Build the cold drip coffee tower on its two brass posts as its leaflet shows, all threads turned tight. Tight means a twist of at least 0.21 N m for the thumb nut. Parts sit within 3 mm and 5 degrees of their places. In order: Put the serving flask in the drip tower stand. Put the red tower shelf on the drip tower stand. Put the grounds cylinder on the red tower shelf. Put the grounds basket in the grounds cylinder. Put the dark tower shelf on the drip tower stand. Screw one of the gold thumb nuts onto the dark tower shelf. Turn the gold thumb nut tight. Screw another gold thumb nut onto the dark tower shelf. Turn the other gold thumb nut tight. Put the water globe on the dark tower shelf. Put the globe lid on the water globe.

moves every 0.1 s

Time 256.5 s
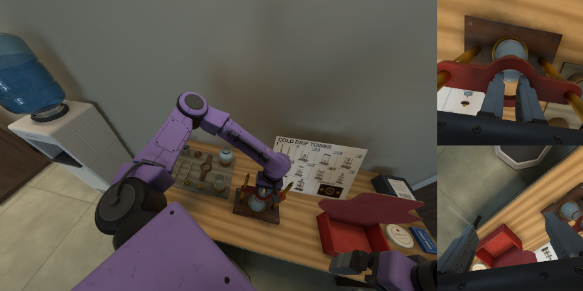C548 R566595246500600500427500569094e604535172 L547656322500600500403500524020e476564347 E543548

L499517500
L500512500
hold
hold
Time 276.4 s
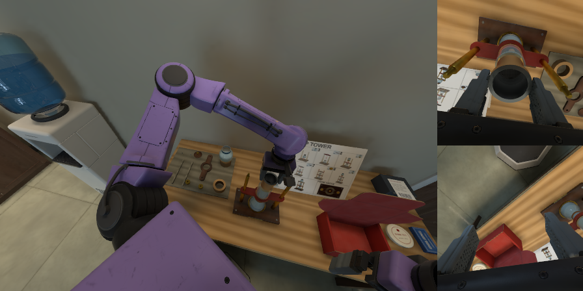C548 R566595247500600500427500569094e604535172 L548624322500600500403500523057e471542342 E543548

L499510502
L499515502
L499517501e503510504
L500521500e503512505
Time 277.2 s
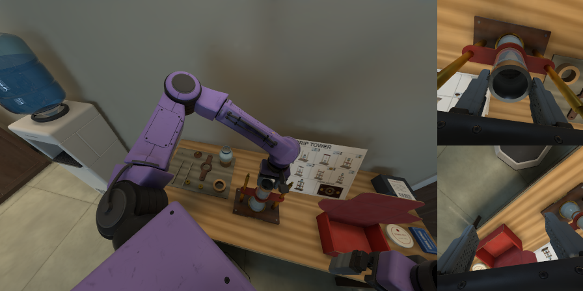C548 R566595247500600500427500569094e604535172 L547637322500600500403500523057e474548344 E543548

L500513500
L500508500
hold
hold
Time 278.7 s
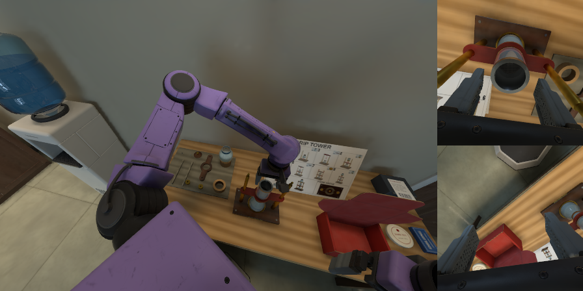C548 R566595246500600500427500569094e604535172 L547633322500600500403500523072e472546344 E543548

L495443506500501500500e481478494
L489454513500503500500
L479472527499509500500
L468489538499516501500e459510508
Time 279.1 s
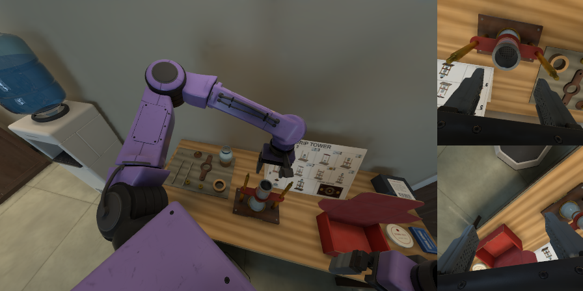C548 R566595247500600500427500569094e604535172 L545618325501600500403500525072e464540343 E543548

L459504547500523501500e452524512
L454515550500527501500
L451522550500531500500
L450526549500534500471
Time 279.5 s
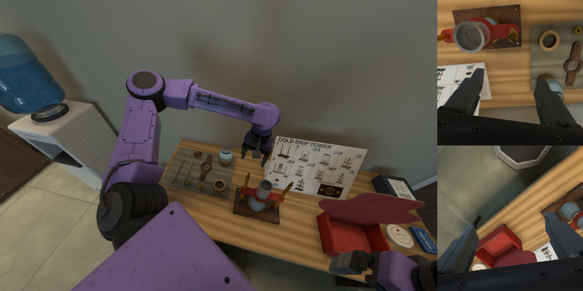C548 R566595246500600500427500569094e604535172 L531619342500600499415501552072e448549346 E543548

L449529547501536500500
L449530545501537501465e454534496
L448532544501538501500
L448533543501538501485
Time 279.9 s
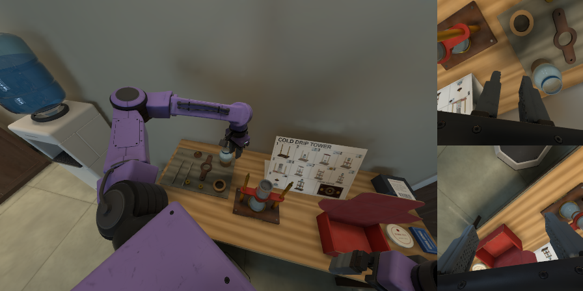C548 R566595247500600500427500569094e604535172 L517627355500600499439501579028e432560345 E543548

L447535541501538500500
L447536539501538500500
L447539536501537500500
L449541534501535501500
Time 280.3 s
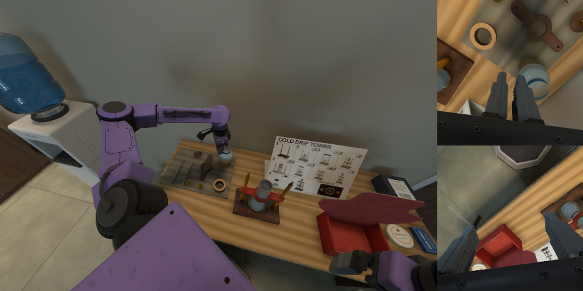C548 R566595247500600500427500569094e604535172 L497640370500600500483500598013e420568341 E543548

L451546531500532501500
L456551527500529501500
L464559520500524500500
L474564514501519500500
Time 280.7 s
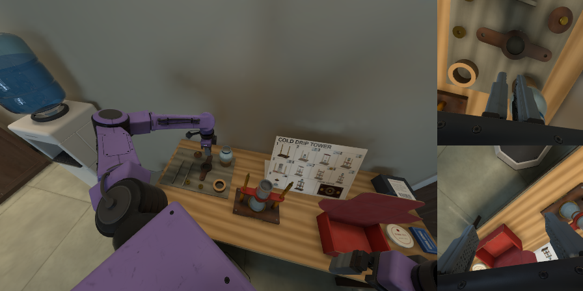C548 R566595247500600500427500569094e604535172 L483656379500600499517501599013e416572338 E543548

L485568507501512500500
L493567503e523511513
L498558501e524513512
L500545500
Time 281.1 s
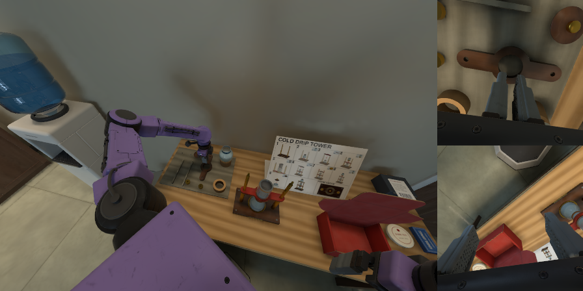C548 R566594246500600500427500569094e604535172 L478677381499600499527501596013e422575342 E543548

L501526500501500499500
L502513499
hold
hold
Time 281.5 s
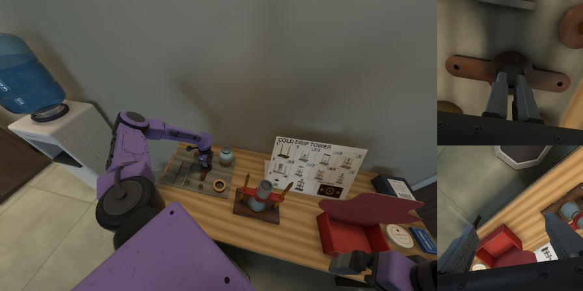C548 R566595246500600500427500569094e604535172 L479685381500600500527500596013e426577344 E543548

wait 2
L500500500
L500501500
L500508500
L500516500
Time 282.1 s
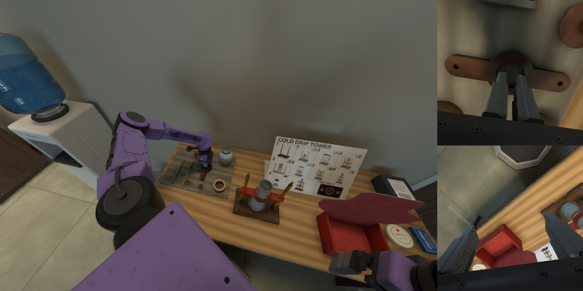C548 R566595247500600500427500569094e604535172 L479686381500600500527500596013e426577344 E543548

L500521500
L500521500500499500500
L500514500
hold
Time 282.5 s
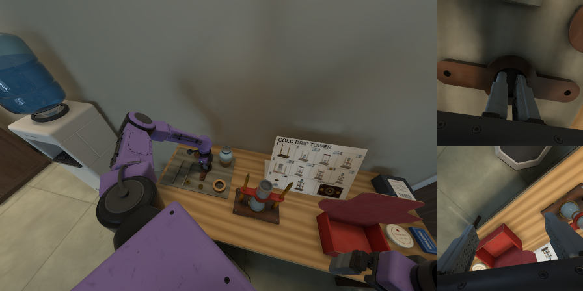C548 R566595246500600500427500569094e604535172 L479692381500600500526500596013e430579345 E543548

hold
hold
hold
hold
L500500500500500500510
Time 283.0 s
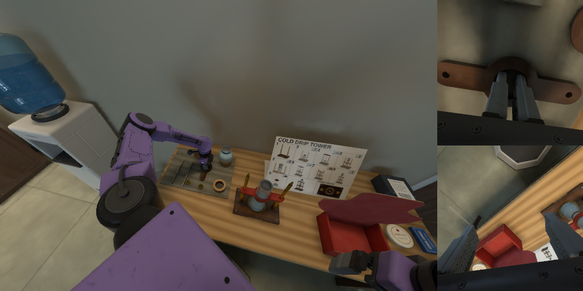C548 R566595247500600500427500569094e604535172 L479693381500600500526500597013e430580345 E543548

hold
hold
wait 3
L500486500
L500470500
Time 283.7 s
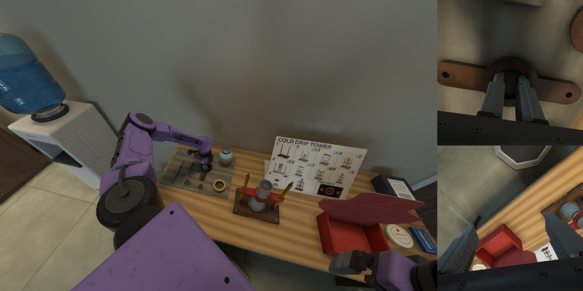C548 R566595246500600500427500569094e604535172 L479692381500600500526500597020e430579345 E543548

L501450500500498500500
L502438498500495500500
L509431495500488500500
L516430492500482500500
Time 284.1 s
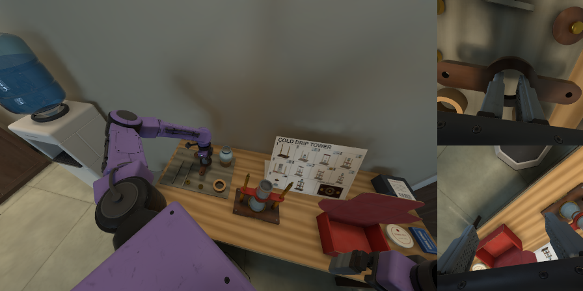C548 R566595247500600500427500569094e604535172 L479674381500600501521499598020e420574341 E543548

L525433487499475500500
L532437483499471500500
L539442478499468501500e506490504
L543445475499466501500
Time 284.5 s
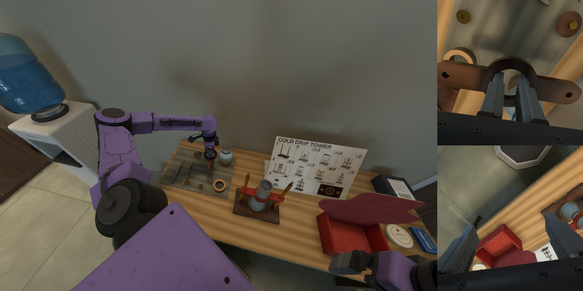C548 R566595247500600500427500569094e604535172 L489653376501600501492499600020e418571339 E543548

L546449472499464501500
L549451470499463500500
L550455467500463500500
L551458465500463500500
